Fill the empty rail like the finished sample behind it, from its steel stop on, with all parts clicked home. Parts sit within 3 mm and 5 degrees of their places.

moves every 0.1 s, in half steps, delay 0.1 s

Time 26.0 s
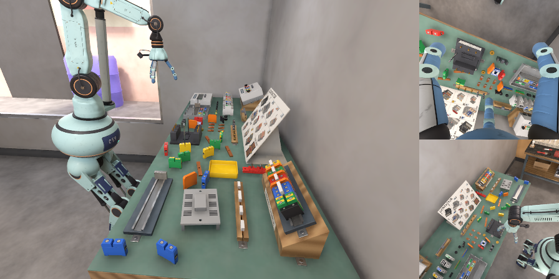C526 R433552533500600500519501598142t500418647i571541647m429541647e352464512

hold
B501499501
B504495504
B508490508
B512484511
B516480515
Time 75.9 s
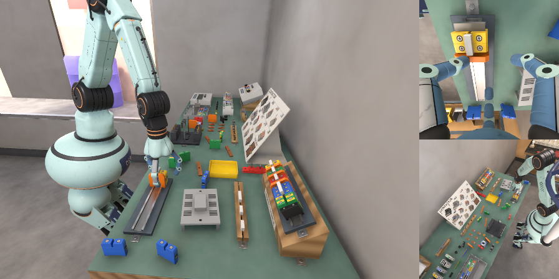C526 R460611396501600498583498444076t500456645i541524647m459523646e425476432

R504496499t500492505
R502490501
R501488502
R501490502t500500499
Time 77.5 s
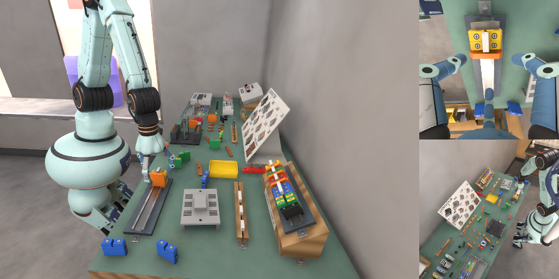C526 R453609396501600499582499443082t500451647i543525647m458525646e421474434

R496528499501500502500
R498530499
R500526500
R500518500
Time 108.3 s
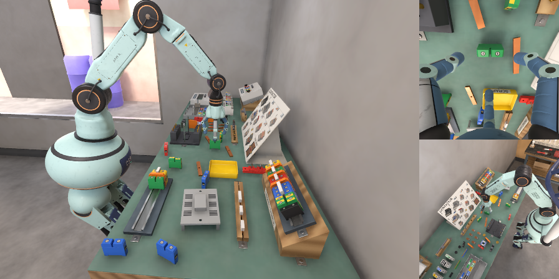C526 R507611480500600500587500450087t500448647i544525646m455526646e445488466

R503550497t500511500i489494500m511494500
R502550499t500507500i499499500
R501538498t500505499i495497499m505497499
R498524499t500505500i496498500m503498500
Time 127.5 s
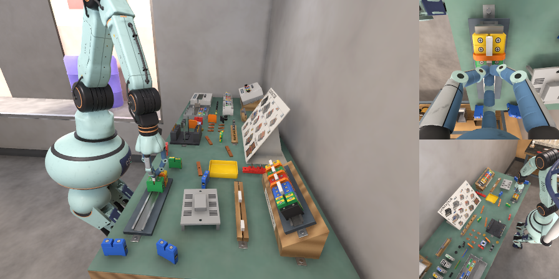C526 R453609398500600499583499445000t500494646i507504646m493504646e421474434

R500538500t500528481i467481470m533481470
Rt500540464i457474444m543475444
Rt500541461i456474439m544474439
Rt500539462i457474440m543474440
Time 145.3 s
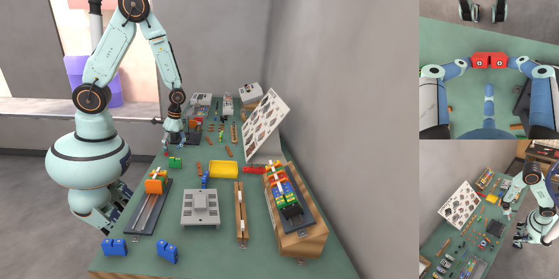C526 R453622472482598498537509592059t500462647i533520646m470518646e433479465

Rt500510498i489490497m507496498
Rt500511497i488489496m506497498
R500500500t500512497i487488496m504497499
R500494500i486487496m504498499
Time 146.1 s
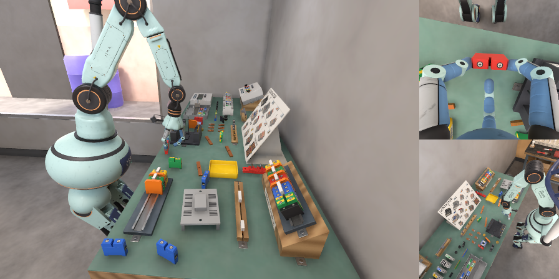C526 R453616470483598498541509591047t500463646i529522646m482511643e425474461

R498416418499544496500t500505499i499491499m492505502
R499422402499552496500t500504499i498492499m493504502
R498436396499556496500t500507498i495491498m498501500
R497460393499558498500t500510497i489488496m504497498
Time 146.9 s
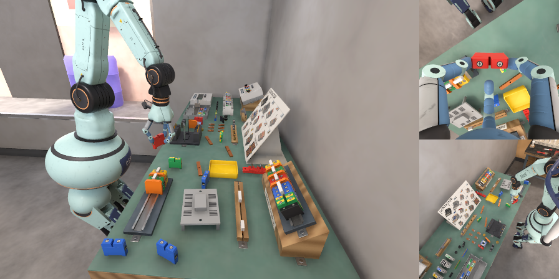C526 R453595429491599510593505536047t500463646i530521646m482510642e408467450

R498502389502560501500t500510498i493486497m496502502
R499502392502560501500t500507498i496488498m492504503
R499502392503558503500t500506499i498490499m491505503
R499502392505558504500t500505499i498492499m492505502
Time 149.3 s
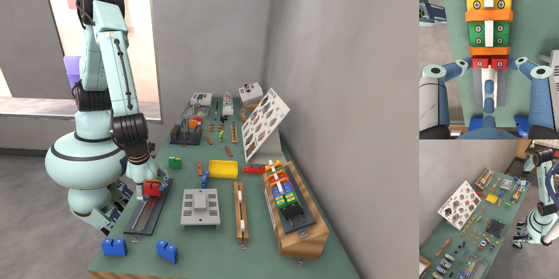C526 R452618383500598522583512445052t500463647i532520647m477513645e427485414

Rt500504499i497494499
R500504500498500499500t500506499i494493499m498501501
Rt500509498i490490497m504498499
Rt500513497i484487495m510494497
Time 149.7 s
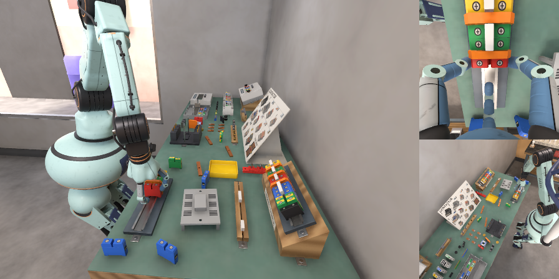C526 R452619384500598520583511445056t500463647i534520647m472516646e427485414

Rt500512497i486489496m509495497
Rt500504499i496496499m499500500
Rt500498500i502500500m492505502
Rt500496500i505501500m489506502
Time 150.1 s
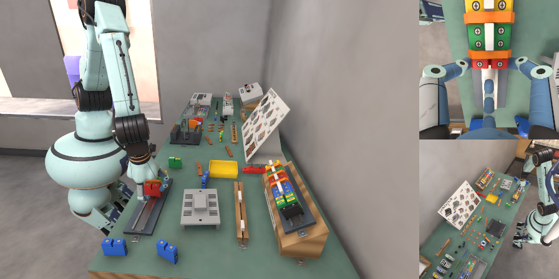C526 R452619384500598520583511445051t500463647i532521647m479512644e427485414

Rt500494500i506502500m490506501
Rt500491500i508503500m488507501
Rt500494500i504502500m490506501
Rt500497500
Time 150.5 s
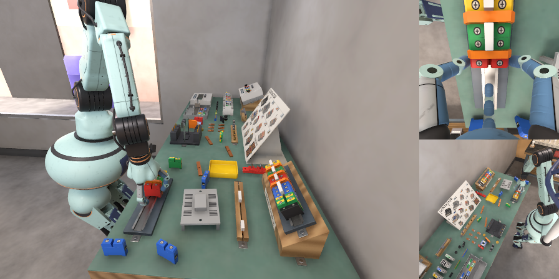C526 R452619384500598520583511445071t500455647i539523647m466519646e427485414

Ri500499500
R500496500t500501500
R500492500498500499500i499499500
R500478500494500498500
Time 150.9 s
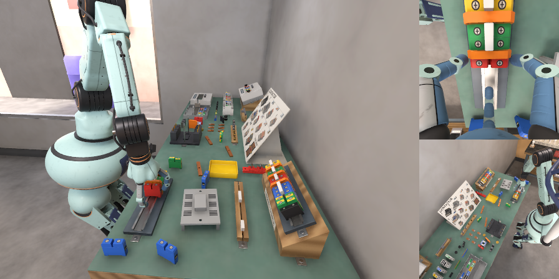C526 R452619384500598520583511445076t500454647i540523647m461522646e427485414

R502466499490500497500
R509466498484498498500
R518472501478498496500
R529482502476500495500
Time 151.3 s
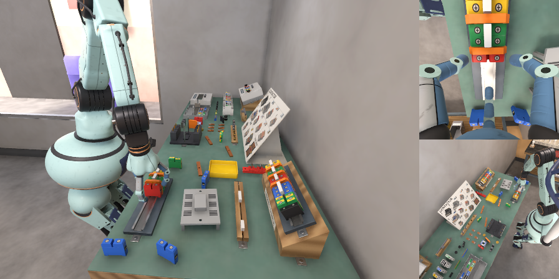C526 R454612383502599510583503445075t500454647i539523647m461522646e424479423

R537490500478500496500
R535498500485500496500
R529504500490500497500
R515510500
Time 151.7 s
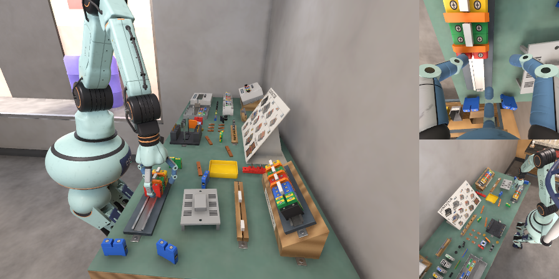C526 R461611383505600496583493445075t500454647i539523647m461522646e425478427

R504514499
R500520500
R500528500
R500534500
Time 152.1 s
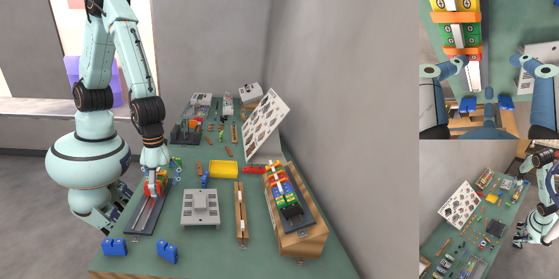C526 R462612383505600495584494445073t500457645i539523647m461522646e427479426

R501540498t500497502
R503538497
Rt500495504
Rt500494505
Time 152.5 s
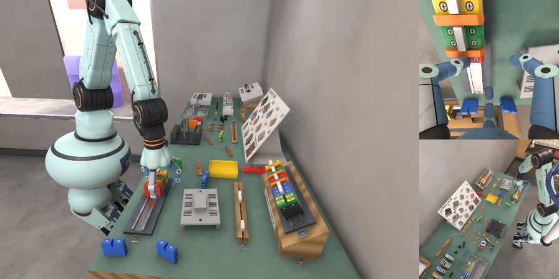C526 R461613383501600497583498444072t500458644i539523647m461522646e428481425

Rt500493505
R505530497t500486505i505503500m495503501
R505512497t500482505i506504500m493504501
R502492499t500480504i506504500
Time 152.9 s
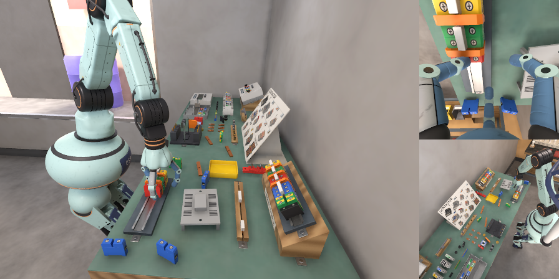C526 R462613383500600497583498444076t500457646i541523647m459524647e427480425

R498484499t500481502
R498478506496496493500t500486499
R501454519497492495500
R502434536499486498500t500493498
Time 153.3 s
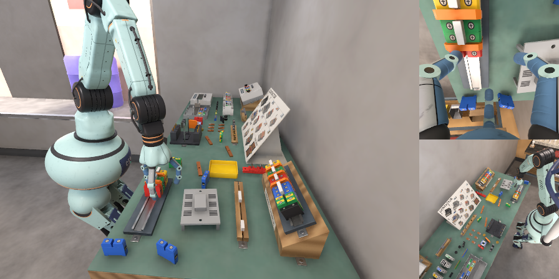C526 R462609383505600495584493447094t500441649i545526647m455526647e423476429

R505432564498474501500t500505499
R507444587499462504500t500510499
R509468602499454504500t500510499
R511488607499452502500
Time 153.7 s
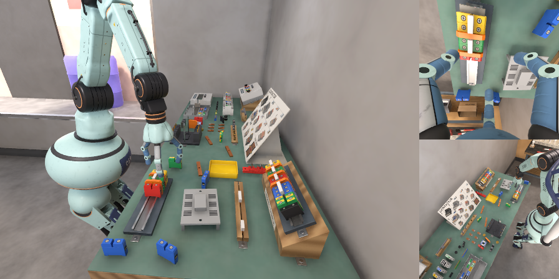C526 R464595398505600495594493467092t500443647i546527647m454526647e414469443

R511498607501452502500
R511502607501452504500
R513502610499450504500
R512502611499450502500
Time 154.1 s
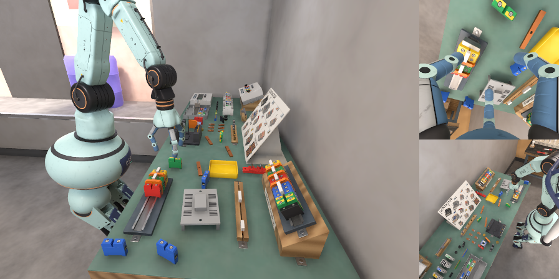C526 R466595422504600495600496503090t500447647i546527647m454526647e410467451

R511500609501452502500
R510502611501450504500
R513502610501450502500
R514500612501450502500
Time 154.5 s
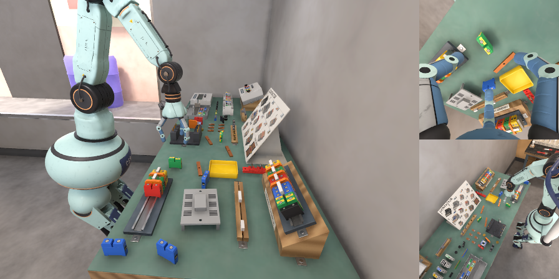C526 R468595445504600495592498539090t500447647i546527647m454526647e408467455

R513500610501452502500
R511502609501450502500
R511502609501450502500
R513500610501450502500
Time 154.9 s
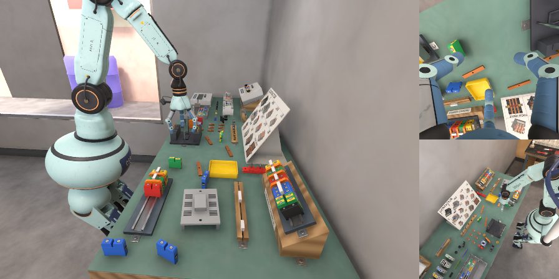C526 R471595469503600496572500570090t500447647i546527647m454526647e411468460

R512500611501450502500
R512502611501450502500
R513502610501452502500
R513502610501452502500
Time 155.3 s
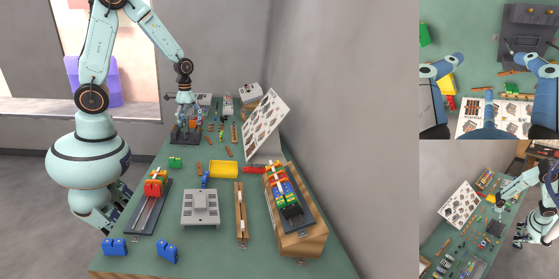C526 R473595493503600497541502591090t500447647i546527647m454526647e417471467

R512500611501450502500
R513500610501450502500
R513502610501450502500
R513502610501450502500
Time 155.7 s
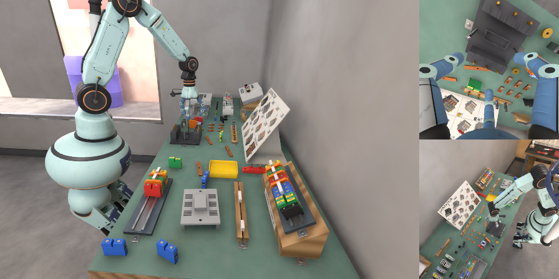C526 R476595517502600497505502600090t500447647i546527647m454526647e424476478

R513500610501450502500
R513500610504452501500
R511504607504452501500
R511510609502452501500
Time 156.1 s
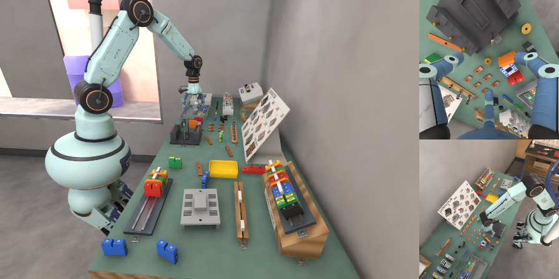C526 R479595540501600499469502595090t500447647i546527647m454526647e429484490

R513528610502452501500
R511546607502452501500
R512556599502456501500
R509556586502462501500
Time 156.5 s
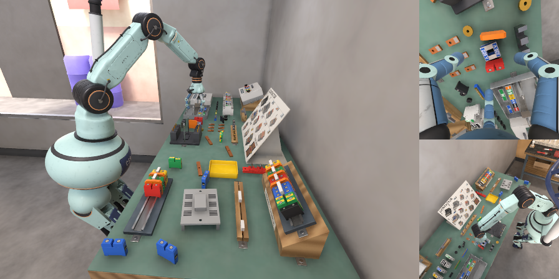C526 R481602564500600499437501577090t500447647i546527647m454526647e435498506

R506542560502472501500
R503524532502486499500
R501510511502496499500
hold
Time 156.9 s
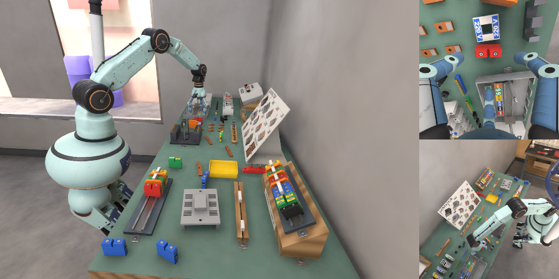C526 R482610575500600499424500565090t500447647i546527647m454526647e436506513

hold
R504518499500498500500t500504500i495497500m505497500
R506536500t500510500i490494500m510494500
R504548499t500510500i490494500
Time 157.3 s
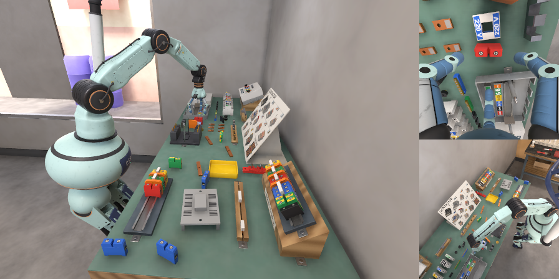C526 R482612575500600500423500564086t500448647i544526647m456525647e437509514

R502548501502500499500t500512500i490494500m510494500
R500536500t500501500i498499499m502499499
R500520500t500506499i492495498m508496498
R500510500t500511498i486492496m514492496
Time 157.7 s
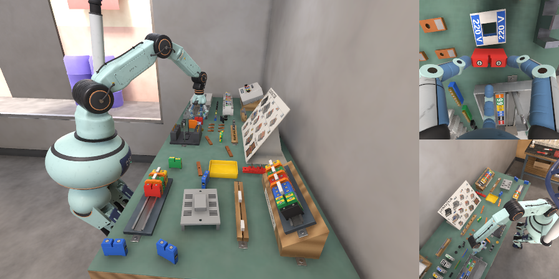C526 R483621575500600501423500564065t500458647i535520647m465520647e439512515

Rt500516497i482489495m519489495
Rm514492496
Rt500515496i485486495m510494497
Rt500513497i489484496m503498499
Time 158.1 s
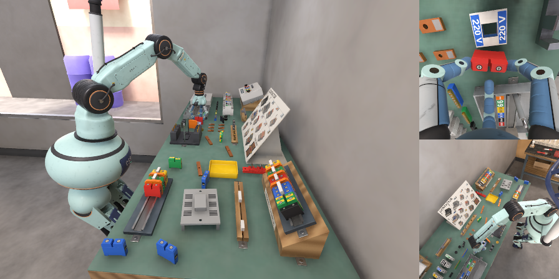C526 R483622575500600501423500564046t500462646i527522645m483510642e439512515

Rt500510498i495485498m497502502
R500492500t500507499i498487499m493504503
R500480500t500506499i500489499m491505503
R498452499t500505499i499491499m493504502
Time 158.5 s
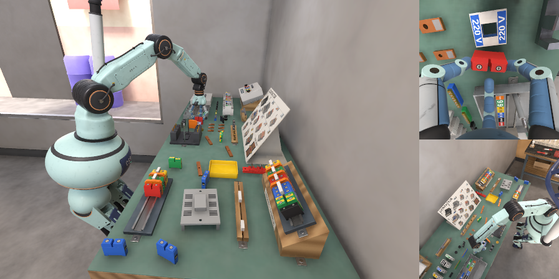C526 R483621575500600501423500564049t500461647i530520647m480511644e438511515

R498428493499502502500t500505499i498493499m494503502
R497412474500510500500t500506499i495493498m498501501
R493410450500520500500t500509498i490490497m503498499
R487410421499532502500t500514496i484487494m510494496
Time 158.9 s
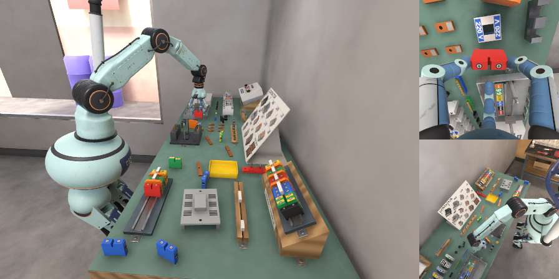C526 R482605571501600501427500568055t500461647i532520647m475515646e435499507

R484410402499542502500t500515496i484486493m511494495
R483416391499548502500t500513497i487486495m506497498
R482426387499550502500t500509498i493487497m498501501
R482452387499550502500t500507499i497488498m493504503
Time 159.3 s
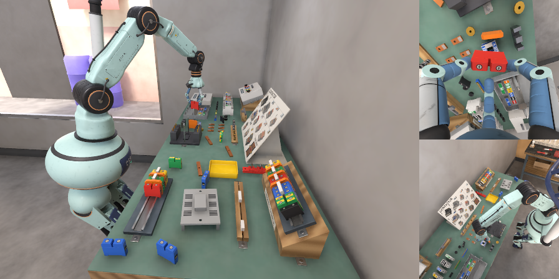C526 R479588553500600502448499585045t500462646i528521646m484509642e429485493

R482478387498548501500t500506499i498490499m492505503
R484494387498548501500t500505499i499492499m493504502
R483500389499548502500t500504499i498494499m494503502
R484502387499550502500t500506498i495493498m498501500
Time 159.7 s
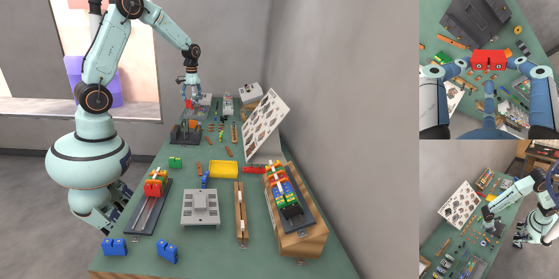C526 R475581526501600502486498599054t500461647i532520647m476514645e418472474

R483500389499548502500t500510498i489489497m504497499
R483500391499548502500t500514497i483486494m511494496
R482500389498548501500t500515496i482486493m511494495
R482500389498548501500i485485494m508496497
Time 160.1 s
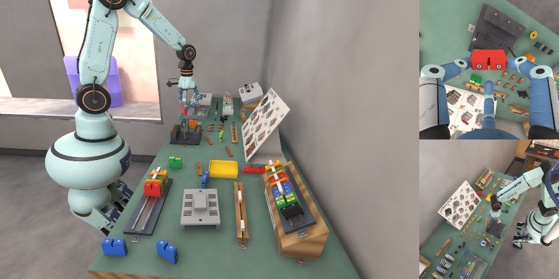C526 R471581502500600503523497597049t500462647i530520647m480511643e409467463

R484500387499548502500t500511498i491485496m499501501
R483502389499548502500t500508498i496486497m494503503
R485500392498548501500t500507499i498489499m492505504
R485500390498548501500t500506499i499491499m492504503
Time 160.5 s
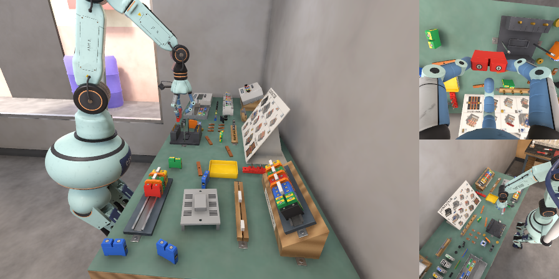C526 R468582481500600503552497585047t500462647i529521646m483510643e401465458

R484500387498548501500t500505499i498493499m494503502
R484500387499548502500i497494499m495503501
R484500387499548502500t500504499i497495499
R485500390498548501500t500507499i493492498m501500500
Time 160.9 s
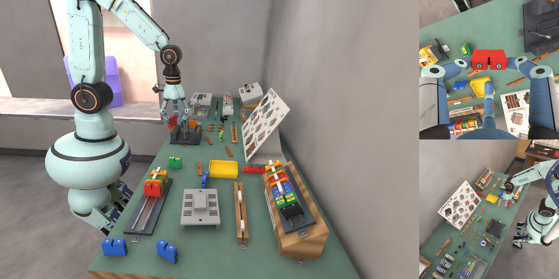C526 R463581454500600504582498557055t500461647i532520647m474515646e395464456

R484500387498548501500t500510498i488489496m507496498
R485500385498548501500t500515496i483486493m512493495
R485500385499548504500t500514496i484486494m510494496
R485500390499548504500t500511497i490488496m502499499
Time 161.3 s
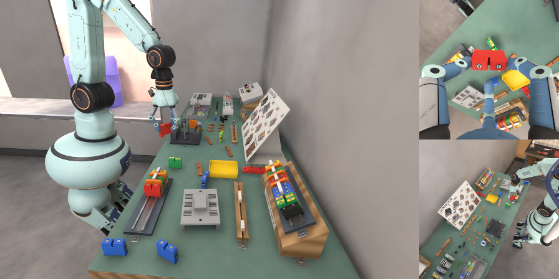C526 R460581430501600504597498524048t500462647i529521646m481511643e397465455

R485500385498550501500t500508498i495488497m495503502
R486504388498548501500t500506499i498489499m492504503
R485510385499548502500t500505499i499491499m493504503
R486528386499548504500t500505499i498493499m494503502
